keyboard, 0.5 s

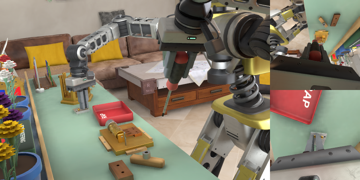R -231 363 1137, 0 100 0, -64 0 -77, 8. L 78 147 651, -20 85 49, -98 -13 -18, 29. Base. Camera 388, -2 27 96, 100 9 0

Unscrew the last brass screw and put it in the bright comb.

R> z5 L> x10
